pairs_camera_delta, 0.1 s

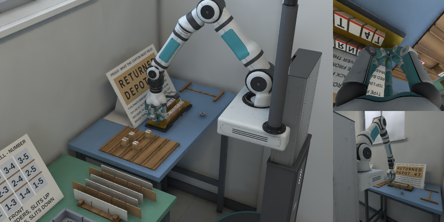R -46 32 2202, 2 85 52, -83 30 -47, 17, tips 0 -17 147, 15 -6 146, 10 13 146, -10 14 146, -16 -5 147. Base. Camera 1220, -1 -86 -51

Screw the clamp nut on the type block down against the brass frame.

position x=+1 y=+3 z=+1 rotation rx=+0.3 ry=+22.9 rz=+14.3 grip=+1 thumb thumb_x=+0 thumb_y=+0 thumb_z=+0 index index_x=+1 index_y=+2 index_z=+1 middle middle_x=-1 middle_y=+1 middle_z=+0 ring ring_x=+0 ring_y=+0 ring_z=+1 little little_x=+0 little_y=+0 little_z=+0 | base forward=+0 left=+0 turn_left=+0.0
